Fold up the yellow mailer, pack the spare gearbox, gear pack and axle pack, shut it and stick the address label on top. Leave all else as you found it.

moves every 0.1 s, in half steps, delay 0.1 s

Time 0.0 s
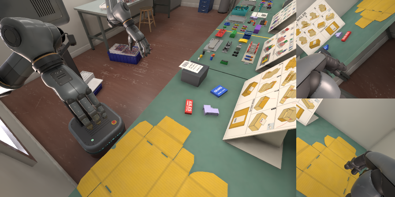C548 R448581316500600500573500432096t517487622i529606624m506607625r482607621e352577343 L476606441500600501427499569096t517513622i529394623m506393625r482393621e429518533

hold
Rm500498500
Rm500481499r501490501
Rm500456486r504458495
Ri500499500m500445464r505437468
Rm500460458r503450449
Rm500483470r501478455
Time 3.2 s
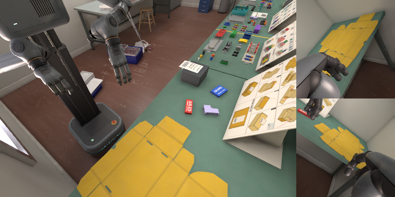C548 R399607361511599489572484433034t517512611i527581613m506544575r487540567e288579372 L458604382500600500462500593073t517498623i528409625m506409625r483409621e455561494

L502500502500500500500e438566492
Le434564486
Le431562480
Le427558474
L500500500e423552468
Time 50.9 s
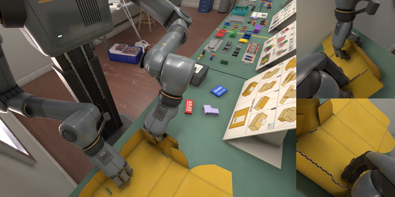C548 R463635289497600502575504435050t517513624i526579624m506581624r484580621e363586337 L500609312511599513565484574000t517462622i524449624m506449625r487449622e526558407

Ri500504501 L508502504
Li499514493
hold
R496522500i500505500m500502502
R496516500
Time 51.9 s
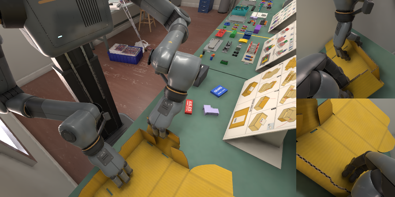C548 R463634289496600503575505435052t517514623i527582625m506583626r484580621e363586337 L501609313507599509565489575000t517462622i524449623m506449625r487449622e526560414

Rt499499501m500498501
Rm500497500 B496500505
Rm500496500 B484500516
Rm500495500 B472499529
R494508514t501502500m500498500r500498500 L496496508 B469499534
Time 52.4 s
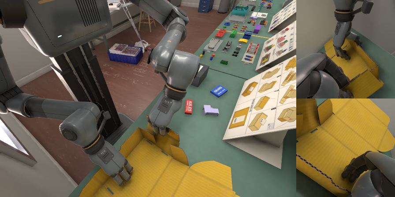C548 R463634292496600503577505437053t516512624i527580625m506583625r484580621e362586338 L501610318507599509563488577000t517462622i524449623m506449625r487449621e524560417

Rt501506500i500497500r500495500 B477499525
Rt501508499i500496499m500498499
R504512492t501505500i500497500 L508506488t506470485i499514493m500514491r501508495
Rt500503500i500497500m500497500r500497500
Rt500501500
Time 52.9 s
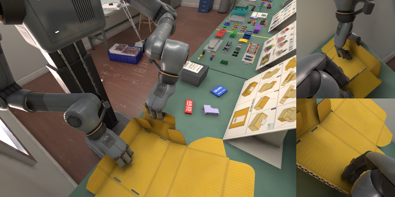C548 R463635302495600504581506441043t517518623i526576624m506580624r485575621e360586340 L499609329506599509558489581000t518462622i524449624m506450625r487451620e515560432

Rt499500500i500500501 L496498504
hold
Ri500499500m500498500r500498500
Lm500513492r500506497
hold
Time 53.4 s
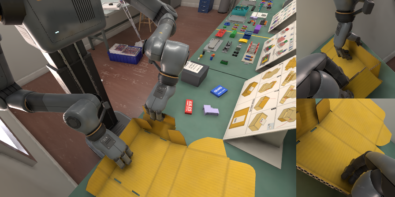C548 R463635302495600504581506441043t517518623i526576625m506578624r485572621e360586340 L499609329506599509558489580000t518462622i524448624m506450625r487451620e515560431

R496508500
R500488504500500500500t501500500r500501500 L502498502
R500462514t500495500i500504500m500505500r499507501 L504498508500500500500
R503436524t500488500i501512500m500511500r499514501 L507500518
R507422534t500485500i501514500m500512500r499515500 L513500530500502500500
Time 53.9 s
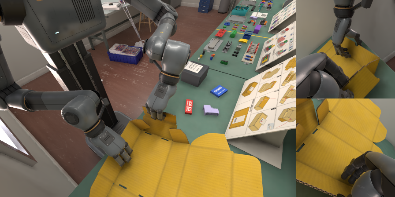C548 R462629303496600504581506441048t517515623i526579625m506581625r485576622e359586341 L499609330506599510558489580000t518462622i524447624m506451624r487453619e515559432

R513424536500496500500i501510500r499513499 L515500536
R515446532500484498500m500504500 L517502536500502498500
R517468526500472498500 L517502534500504498500
R517486522500466498500 L515500534500504500500
R517498522500464496500 L515500534t503470486i499516493r500503498
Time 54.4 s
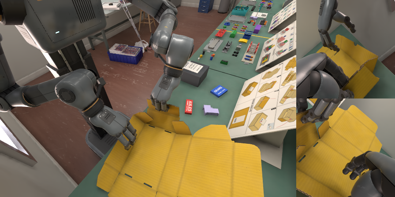C548 R467614313497600502590504457073t517502623i528591625m506591625r483591621e361586337 L504609341507599509561489579000t519462622i524447624m506451624r487454619e516558442

R517502524500466496500 L517500534500502500500
R517504524500466496500 L517500536
R517508522500466496500 L517500536500504500500
R519512523500466496500 L517500536i499517492m500513492r500502499
R519516523500466498500 L517500534502502498500
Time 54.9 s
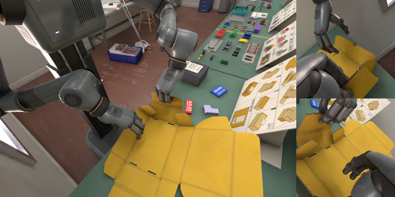C548 R472615319499600501599501486073t517502623i528591625m506591625r483592621e361585331 L509609350506599509562489577000t518461623i524447624m506451624r487454619e516556450

R519520523500466498500 L517502534502502498500
R523524523500466498500 L517500534500504500500
R523530519500466498500 L515500532
R524536511500466498500 L511502526
R520532505500470500500 L508500516
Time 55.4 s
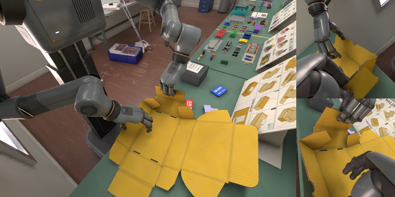C548 R478622324501600501598499519073t517502623i528591625m506591625r483592621e366583322 L513609359507599509564489576000t518461623i524447624m506451625r487453619e516552458

R510516500
R502504500 L500500502
hold
hold
hold
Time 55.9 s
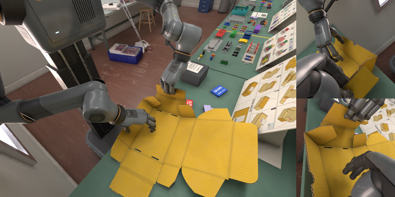C548 R480626325500600501596500529073t517502623i528591625m506591625r483592621e369582317 L514609361507599509564489576000t518461623i524447624m506451625r487453619e515551460

hold
R498498500 L500498500
hold
L498498502t503471485i499518491m500514491r500501500
hold
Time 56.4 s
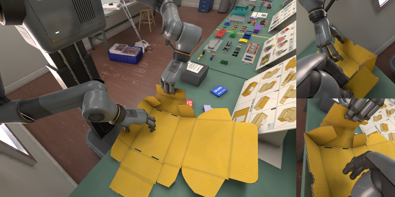C548 R480625325500600501596499529073t517502623i528591625m506591625r483592621e369582317 L514609361507599509564489576000t518461623i524447624m506451625r487453619e515551460

L500500500
hold
L500500500500502500500
L500502502500506500500
R500500502 L502502504500510498500
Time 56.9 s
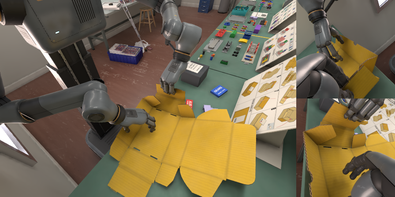C548 R480625325500600501596499529073t517502623i528591625m506591625r483592621e369582317 L514609361507599509565489575000t518461623i524447624m506451624r487453620e515551460

L502502504500512498500
R502502506 L504504506500512500500
R504504508500498500500 L506504510500512500500
R506504510 L508504514500512500500
R508502512 L509504518500512500500
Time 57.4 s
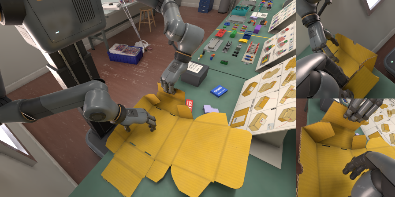C548 R480626326500600501596500529073t517502623i528591625m506591625r483592621e369582318 L515610363508599508573489568000t518462623i524447624m506451624r487453620e516551459

R508502512 L509502520500510500500
R506504512502500500500 L509502520500508500500t502471485r500502499
R506504510 L509502518500506498500
R506504510 L510502516500504498500
R504502508 L508500512
